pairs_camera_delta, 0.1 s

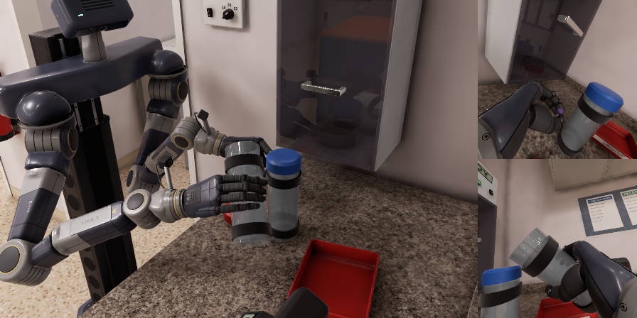R 30 66 891, 96 8 28, 29 -38 -88, 56, tips 15 12 124, 20 86 127, 4 80 125, -12 84 122, -28 90 109. L 71 27 1084, 53 73 -44, -85 42 -33, 6, tips 15 -36 124, 24 -57 125, 6 -56 125, -10 -43 56, -22 -42 51. Camera 676, -3 -88 -48

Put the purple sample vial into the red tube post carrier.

R: position x=+0 y=-1 z=+0 rotation rx=-0.1 ry=+0.0 rz=+0.1 grip=-14 thumb thumb_x=-3 thumb_y=+35 thumb_z=-8 index index_x=+1 index_y=-5 index_z=+1 middle middle_x=+0 middle_y=-17 middle_z=-5 ring ring_x=+1 ring_y=-6 ring_z=-1 little little_x=+2 little_y=-5 little_z=+1 | L: position x=-22 y=-32 z=-36 rotation rx=-3.8 ry=+4.0 rz=+2.8 grip=-6 thumb thumb_x=+1 thumb_y=-12 thumb_z=-4 index index_x=-1 index_y=+5 index_z=-2 middle middle_x=+0 middle_y=+7 middle_z=-3 ring ring_x=+0 ring_y=+0 ring_z=+0 little little_x=+0 little_y=+0 little_z=+0
